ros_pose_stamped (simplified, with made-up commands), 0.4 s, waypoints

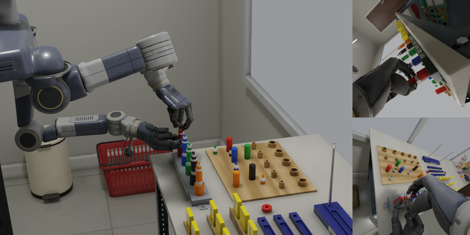R 506 -104 126, 0 0 -100, 57 -82 0, 16, tips 15 31 124, 24 60 125, 5 63 125, -10 43 56, -22 42 51. L 502 -104 71, 93 -35 -5, 35 94 0, 12, tips 16 -32 124, 24 -59 126, 6 -59 125, -10 -42 56, -22 -42 51. Base. Camera -190 -1640 905, 37 83 -41, 91 -42 -4
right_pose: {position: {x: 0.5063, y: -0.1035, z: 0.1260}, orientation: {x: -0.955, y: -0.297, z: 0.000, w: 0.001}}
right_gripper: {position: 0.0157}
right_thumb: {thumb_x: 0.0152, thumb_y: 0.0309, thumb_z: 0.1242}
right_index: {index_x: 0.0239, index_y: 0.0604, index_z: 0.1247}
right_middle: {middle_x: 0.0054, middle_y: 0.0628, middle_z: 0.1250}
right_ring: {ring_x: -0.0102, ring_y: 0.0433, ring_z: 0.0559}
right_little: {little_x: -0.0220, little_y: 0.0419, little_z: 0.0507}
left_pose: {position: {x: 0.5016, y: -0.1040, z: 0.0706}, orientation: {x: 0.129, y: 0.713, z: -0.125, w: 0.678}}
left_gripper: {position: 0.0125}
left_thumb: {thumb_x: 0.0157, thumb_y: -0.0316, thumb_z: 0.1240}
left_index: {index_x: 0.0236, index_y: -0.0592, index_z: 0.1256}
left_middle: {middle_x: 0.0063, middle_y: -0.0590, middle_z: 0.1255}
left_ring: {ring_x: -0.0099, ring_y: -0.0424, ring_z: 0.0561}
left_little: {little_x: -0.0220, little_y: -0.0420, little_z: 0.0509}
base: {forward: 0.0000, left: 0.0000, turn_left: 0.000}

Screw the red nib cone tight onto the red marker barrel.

right_pose: {position: {x: 0.5048, y: -0.1050, z: 0.1257}, orientation: {x: -0.745, y: -0.667, z: 0.001, w: 0.001}}
right_gripper: {position: 0.0172}
right_thumb: {thumb_x: 0.0154, thumb_y: 0.0304, thumb_z: 0.1242}
right_index: {index_x: 0.0239, index_y: 0.0624, index_z: 0.1247}
right_middle: {middle_x: 0.0053, middle_y: 0.0633, middle_z: 0.1251}
right_ring: {ring_x: -0.0102, ring_y: 0.0423, ring_z: 0.0579}
right_little: {little_x: -0.0213, little_y: 0.0410, little_z: 0.0513}
left_pose: {position: {x: 0.5014, y: -0.1041, z: 0.0704}, orientation: {x: 0.130, y: 0.713, z: -0.124, w: 0.677}}
left_gripper: {position: 0.0000}
left_thumb: {thumb_x: 0.0180, thumb_y: -0.0485, thumb_z: 0.1187}
left_index: {index_x: 0.0223, index_y: -0.0481, index_z: 0.1216}
left_middle: {middle_x: 0.0060, middle_y: -0.0508, middle_z: 0.1221}
left_ring: {ring_x: -0.0100, ring_y: -0.0427, ring_z: 0.0560}
left_little: {little_x: -0.0214, little_y: -0.0411, little_z: 0.0517}
base: {forward: 0.0001, left: 0.0000, turn_left: 0.000}
